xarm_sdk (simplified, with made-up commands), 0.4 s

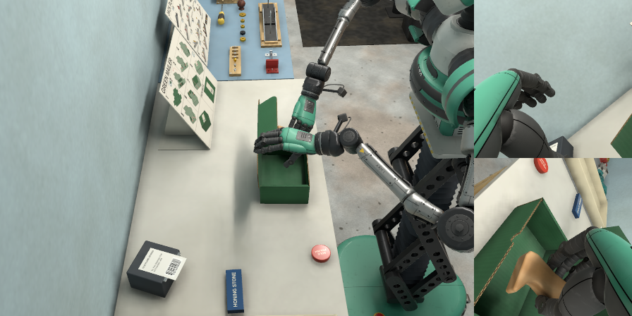R 402 -143 943, 43 0 -90, 3 100 1, 26, tips 15 21 124, 21 63 126, 4 62 125, -12 61 122, -28 82 109. L 491 117 1114, 58 -14 -80, -78 20 -59, 83, tips 15 2 124, 21 -96 125, 4 -96 125, -12 -96 122, -28 -97 106. Base. Camera 555 1148 2085, 3 -72 -69, -100 0 -4
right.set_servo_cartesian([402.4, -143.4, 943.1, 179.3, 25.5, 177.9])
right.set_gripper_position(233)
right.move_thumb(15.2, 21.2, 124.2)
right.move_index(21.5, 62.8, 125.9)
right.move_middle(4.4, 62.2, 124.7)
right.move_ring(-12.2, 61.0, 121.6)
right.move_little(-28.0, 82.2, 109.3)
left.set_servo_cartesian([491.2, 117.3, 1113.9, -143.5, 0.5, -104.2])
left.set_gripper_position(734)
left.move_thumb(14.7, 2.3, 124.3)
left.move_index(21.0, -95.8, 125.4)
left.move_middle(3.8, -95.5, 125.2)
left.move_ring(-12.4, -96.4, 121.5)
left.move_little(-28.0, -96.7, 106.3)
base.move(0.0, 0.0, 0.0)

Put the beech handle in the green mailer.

right.set_servo_cartesian([439.6, -147.6, 916.3, 179.7, 18.1, 177.8])
right.set_gripper_position(105)
right.move_thumb(16.1, 45.0, 117.5)
right.move_index(20.5, 47.9, 120.9)
right.move_middle(4.8, 58.4, 123.8)
right.move_ring(-11.8, 56.2, 119.9)
right.move_little(-28.0, 82.9, 109.2)
left.set_servo_cartesian([491.7, 117.8, 1113.6, -143.5, 0.5, -104.2])
left.set_gripper_position(737)
left.move_thumb(14.8, 2.3, 124.2)
left.move_index(21.0, -96.0, 125.3)
left.move_middle(3.8, -95.0, 125.1)
left.move_ring(-12.3, -96.6, 122.0)
left.move_little(-27.9, -96.9, 106.6)
base.move(0.1, 0.1, 0.0)
